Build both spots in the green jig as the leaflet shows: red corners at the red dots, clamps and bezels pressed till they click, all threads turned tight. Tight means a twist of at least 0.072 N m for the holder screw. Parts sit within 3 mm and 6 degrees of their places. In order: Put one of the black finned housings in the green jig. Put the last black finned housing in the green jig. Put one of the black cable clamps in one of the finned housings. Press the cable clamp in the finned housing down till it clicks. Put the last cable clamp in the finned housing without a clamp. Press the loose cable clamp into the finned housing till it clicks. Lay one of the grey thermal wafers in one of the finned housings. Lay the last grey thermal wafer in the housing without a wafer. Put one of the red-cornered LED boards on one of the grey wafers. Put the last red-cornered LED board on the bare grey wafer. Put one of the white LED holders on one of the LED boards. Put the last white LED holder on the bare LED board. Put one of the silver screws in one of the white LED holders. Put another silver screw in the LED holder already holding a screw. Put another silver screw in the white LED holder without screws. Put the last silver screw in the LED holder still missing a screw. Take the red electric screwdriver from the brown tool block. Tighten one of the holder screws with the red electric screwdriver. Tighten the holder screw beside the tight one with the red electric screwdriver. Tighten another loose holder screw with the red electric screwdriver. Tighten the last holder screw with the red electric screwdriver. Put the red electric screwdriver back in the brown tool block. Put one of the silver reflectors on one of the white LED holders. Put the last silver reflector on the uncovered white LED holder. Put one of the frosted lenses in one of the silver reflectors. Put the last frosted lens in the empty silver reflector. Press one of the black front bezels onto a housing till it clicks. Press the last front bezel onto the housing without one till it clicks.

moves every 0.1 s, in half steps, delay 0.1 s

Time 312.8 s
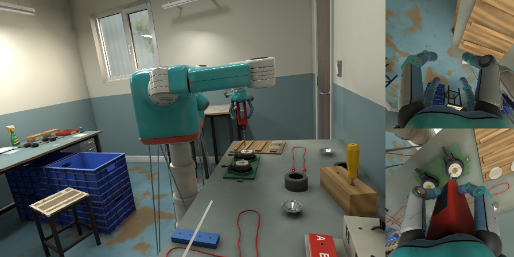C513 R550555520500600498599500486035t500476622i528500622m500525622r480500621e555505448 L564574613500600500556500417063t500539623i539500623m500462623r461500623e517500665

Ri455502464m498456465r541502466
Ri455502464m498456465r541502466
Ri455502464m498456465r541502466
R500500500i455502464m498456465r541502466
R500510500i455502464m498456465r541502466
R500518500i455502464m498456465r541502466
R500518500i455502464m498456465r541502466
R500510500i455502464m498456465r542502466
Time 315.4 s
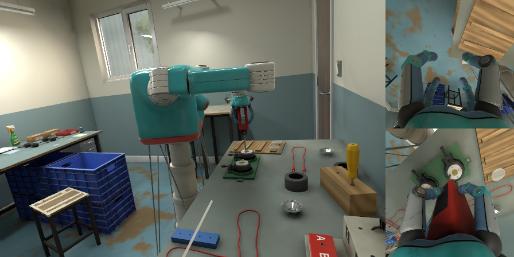C513 R551561520501600499599499486035t500476621i528500622m500525622r480500621e555509448 L563574613500600500556500417063t500539623i539500623m500462623r461500623e517500664

Ri455502464m498456464r542502465
Ri455502464m497456465r542502465
R498512498i455502464m497456465r542502465
Ri455502464m497456465r542502465
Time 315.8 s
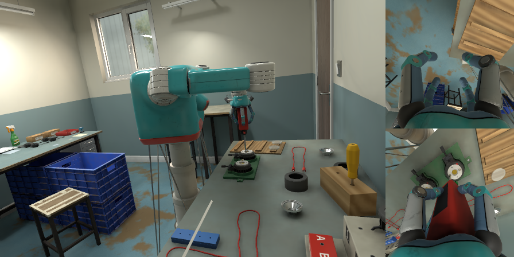C513 R551562520501600499599499486035t500476621i528500622m500525622r480500621e555509448 L563574613500600500556500417063t500539623i539500623m500462623r461500623e517500664

R498512498i455502464m497456465r542502465
Ri455502464m497456465r542502465
R500512498i455502464m497456465r542502465
Ri455502464m497456465r542502465
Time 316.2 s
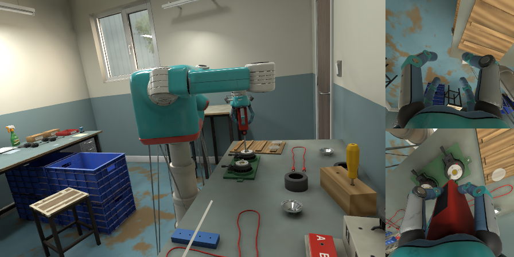C513 R551562520501600499599499486035t500476621i528500622m500525622r480500621e555509448 L564574613500600500556500417063t500539623i539500623m500462623r461500623e517500664

R498514498i455502464m497456465r542502465
Ri455502464m497456465r542502465
R498512498i455502464m497456465r542502465
Ri455502464m497456465r542502465
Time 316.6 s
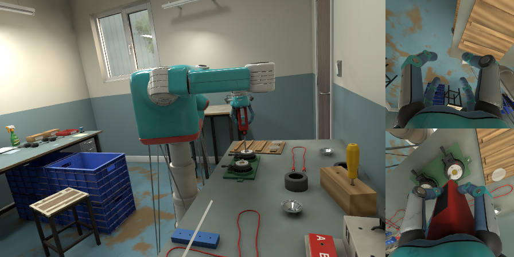C513 R551562520501600499599499486035t500476621i528500622m500525622r480500621e555509448 L563574613500600500556500417063t500539623i539500623m500462623r461500623e517500664

Ri455502464m497456465r542502465
R498512498i455502464m497456465r542502465
R498514498i455502464m497456464r542502465
Ri455502464m497456464r542502465
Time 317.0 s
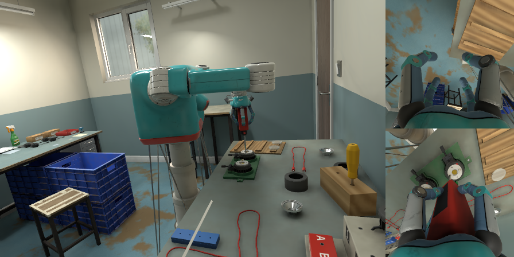C513 R551562520501600499599499487035t500476621i528500622m500525622r480500621e555509448 L564574613500600500556500417063t500539623i539500623m500462623r461500623e517500664

Ri455502464m497456466r542502466
R498512498t500532478i455500466m500456465r541500464
hold
hold
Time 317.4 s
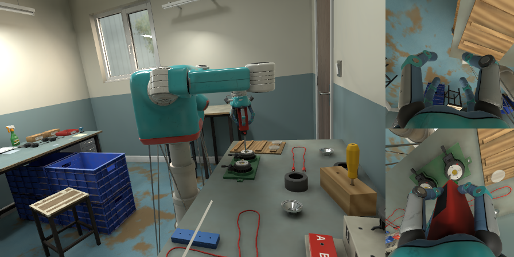C513 R551562520501600499599499490035t500477621i528500622m500525622r480500621e555509448 L564574613500600500556500417063t500539623i539500623m500462623r461500623e517500664

hold
hold
R498508498
R500504500
R500504500498500500500
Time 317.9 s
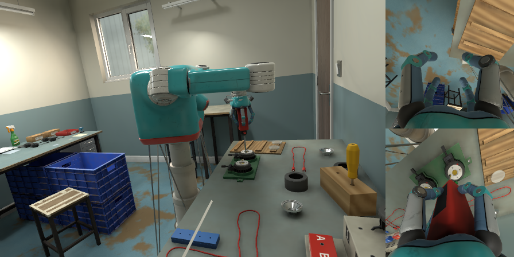C513 R551562520501600499599499490035t500477621i528500622m500525622r480500621e555509448 L564574613500600500556500417063t500539623i539500623m500462623r461500623e517500664

R500504498498488500500
R498504498500474500500
R500504498500468502500
R500504498500472502500
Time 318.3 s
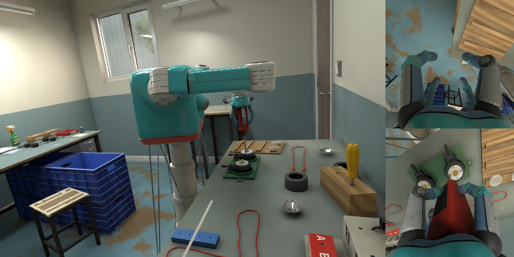C513 R551562520501600499600499507035t500477621i528500622m500525622r480500621e555509448 L564574613500600500556500417063t500539623i539500623m500462623r461500623e517500665

R498502500500480500500
R498492500500488500500
R498480496
R494468485
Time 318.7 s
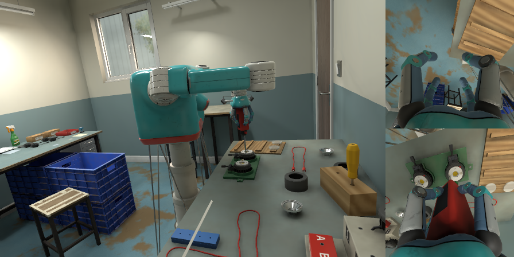C513 R551561520501600499598499520035t500476621i528500622m500525622r480500621e555508447 L564574613500600500556500417063t500539623i539500623m500462623r461500623e517500665

R486464469
R476468446
R470472429
R467480423
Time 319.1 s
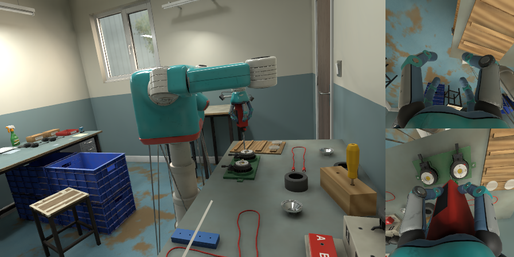C513 R548555511501600499598499520035t500476621i528500622m500525622r480500621e553504437 L564574613500600500556500417063t500539623i539500623m500462623r461500623e517500665

R468486431
R476498450498498500500
R484506470
R492504487
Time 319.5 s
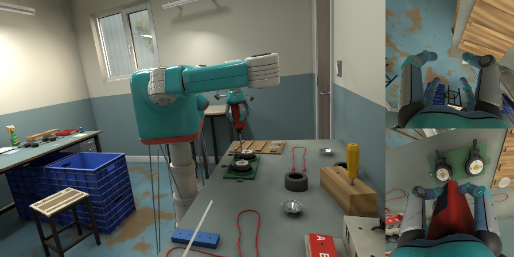C513 R542554498501600499598499521035t500476621i528500622m500525622r480500621e551504426 L564574613500600500556500417063t500539623i539500623m500462623r461500623e517500665

R498500496
hold
hold
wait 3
R500506498502500500500
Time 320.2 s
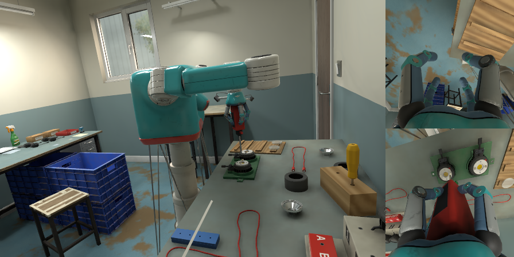C513 R542555497501600498598499521035t500476621i528500622m500525622r480500621e550505426 L564574613500600500556500417063t500539623i539500623m500462623r461500623e517500665

R502518496
R502520496502500500500
R500514498
R498506498
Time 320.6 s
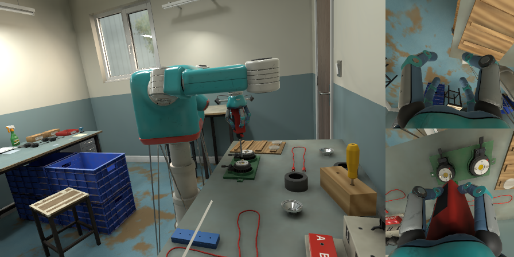C513 R542559496501600500598499521035t500476621i528500622m500525622r480500621e550508424 L564574613500600500556500417063t500539623i539500623m500462623r461500623e517500665

R498500500
hold
R498496500
R498496500
R498502500
